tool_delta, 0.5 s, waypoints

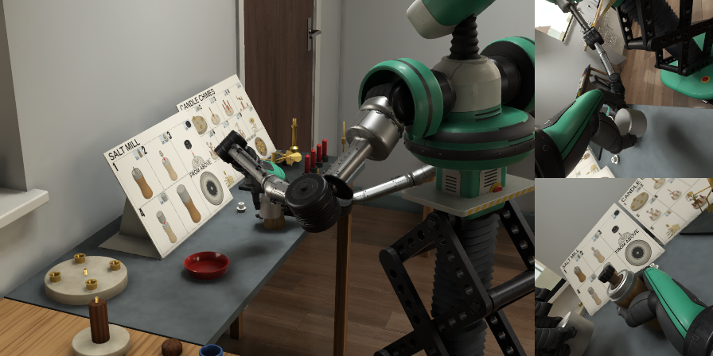R -16 834 1894, -81 10 -58, -59 -5 81, 0, tips 15 36 121, 22 57 122, 4 45 120, -12 52 121, -28 88 109. L 3 778 1808, -6 94 35, -95 6 -32, 47, tips 16 -15 125, 24 -78 126, 5 -76 125, -10 -42 56, -22 -42 51. Base. Camera 899, 0 37 93, 100 0 0

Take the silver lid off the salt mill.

R500500500500500500500t505529488i498485495m501498499r500498499l499499500 L528505578509501523485t504453483i498526493m500524492r500500500l501500501 B500500500
